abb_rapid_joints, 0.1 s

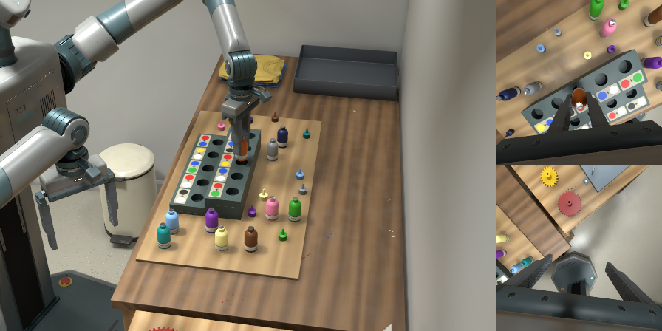R joints 104 56 -79 129 -70 102 -71, 440 -266 248, 0 0 -100, -54 -84 0, 128. L joints -48 134 34 113 110 -60 41, 547 334 128, 0 0 -100, -12 -99 0, 32. Torso joints 643. Base. Camera 1209 -1159 1211, -32 75 -57, 92 40 0
T_ROB_R: MoveAbsJ [103.5,55.8,-78.9,129.2,-69.8,102.1,-71.3], vmax, fine, tool0;
T_ROB_R: g_MoveTo 128.0;
T_ROB_L: MoveAbsJ [-48.0,134.2,34.3,112.8,110.0,-60.1,40.6], vmax, fine, tool0;
T_ROB_L: g_MoveTo 32.5;
Set_torso [642.7];
Set_base [0.0,0.0,0.0];

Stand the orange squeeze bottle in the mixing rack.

T_ROB_R: MoveAbsJ [103.6,55.8,-78.8,129.2,-69.8,102.1,-71.2], vmax, fine, tool0;
T_ROB_L: MoveAbsJ [-48.4,134.2,34.1,113.0,109.6,-59.6,40.8], vmax, fine, tool0;
T_ROB_L: g_MoveTo 30.3;
Set_base [0.1,0.0,0.0];
